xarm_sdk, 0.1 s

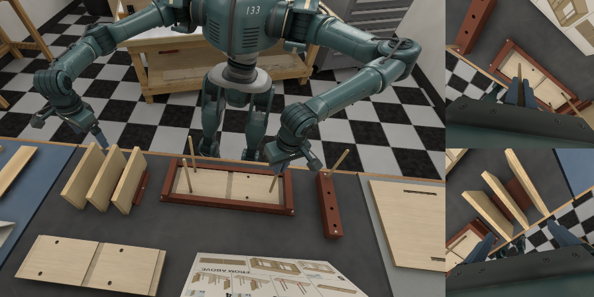R 567 -331 245, -1 -2 -100, -20 -98 2, 110. L 488 262 235, -1 1 -100, 61 -79 -1, 9. Base. Camera 876 208 803, -57 -18 -80, -31 95 1
right.set_servo_cartesian([566.8, -331.1, 245.1, 178.8, 0.1, -11.4])
right.set_gripper_position(850)
left.set_servo_cartesian([487.7, 261.8, 235.4, -179.4, -0.1, 37.8])
left.set_gripper_position(69)
base.move(0.0, 0.0, 0.0)

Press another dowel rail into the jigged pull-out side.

right.set_servo_cartesian([566.8, -331.0, 244.9, 178.8, 0.1, -11.4])
left.set_servo_cartesian([499.3, 225.9, 222.4, -179.7, -0.1, 37.7])
left.set_gripper_position(0)
base.move(-0.1, -0.1, 0.0)
